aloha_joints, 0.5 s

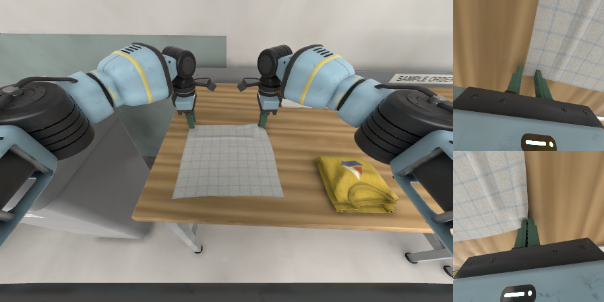R joints 122 11 -87 47 87 -92 -55, 675 -132 26, -2 -1 -100, 100 1 -2, 1. L joints 125 11 -95 46 94 -87 -54, 682 129 24, 1 -1 -100, -100 -1 -1, 25. Torso joints 306. Base. Head 0 50. Camera 222 0 402, 64 0 -77, 0 -100 0
[2.177, 0.185, -1.660, 0.806, 1.647, -1.513, -0.943, 0.23, 2.127, 0.192, -1.517, 0.817, 1.523, -1.606, -0.952, 0.01, 0.306, 0.000, 0.000, 0.000, 0.000, 0.871]

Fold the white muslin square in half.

[2.167, 0.184, -1.660, 0.803, 1.641, -1.504, -0.944, 0.23, 2.127, 0.192, -1.517, 0.818, 1.523, -1.606, -0.952, 0.00, 0.306, 0.000, 0.000, 0.000, 0.000, 0.871]
